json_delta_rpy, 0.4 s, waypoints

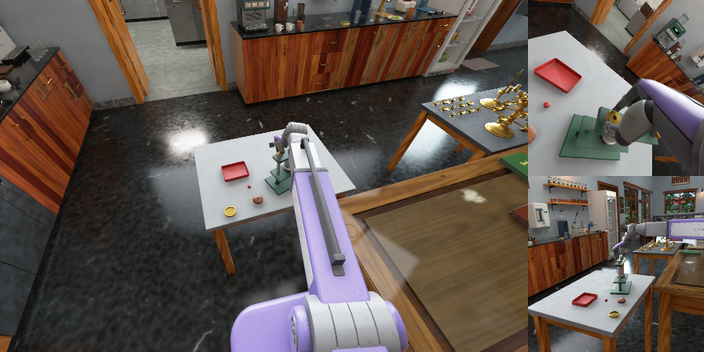R 737 -69 231, 0 0 -100, 100 7 0, 5, tips 19 28 121, 15 64 122, 7 32 70, -8 28 64, -17 31 56. Base. Head -12 49. Camera 33 155 920, 64 -14 -75, -21 -98 0

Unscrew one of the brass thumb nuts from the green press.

{"arm": {"position": {"x": -0.5, "y": 0.1, "z": 0.2}, "rotation": {"roll": -0.1, "pitch": 0.2, "yaw": 36.6}, "grip": 0.00, "thumb": {"thumb_x": -3.6, "thumb_y": 23.8, "thumb_z": -10.0}, "index": {"index_x": 4.3, "index_y": -27.0, "index_z": -9.0}, "middle": {"middle_x": -0.1, "middle_y": -0.4, "middle_z": 0.6}, "ring": {"ring_x": -0.2, "ring_y": 0.1, "ring_z": -1.6}, "little": {"little_x": 0.5, "little_y": 0.0, "little_z": 0.7}}, "base": {"forward": 0.8, "left": 0.0, "turn_left": 0.0}}
